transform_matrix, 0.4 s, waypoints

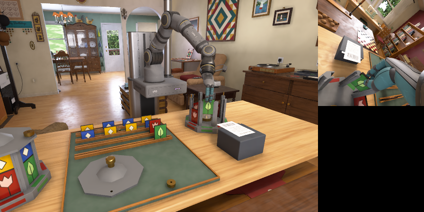R 586 41 148, 2 -2 -100, 80 -60 3, 1, tips 13 31 104, 19 44 105, 4 45 105. Base. Camera 1210 -458 381, -87 37 -32, 40 92 -2
matrix: 0.601 0.799 0.024 0.586 0.800 -0.600 -0.016 0.041 0.002 0.029 -1.000 0.148; gripper: 0.001; thumb: 0.013 0.031 0.104; index: 0.019 0.044 0.105; middle: 0.004 0.045 0.105
base: 0.000 0.000 0.000

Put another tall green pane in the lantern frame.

matrix: 0.598 0.801 0.025 0.586 0.801 -0.598 -0.018 0.041 0.001 0.030 -1.000 0.094; gripper: 0.000; thumb: 0.014 0.034 0.103; index: 0.018 0.042 0.104; middle: 0.004 0.044 0.104
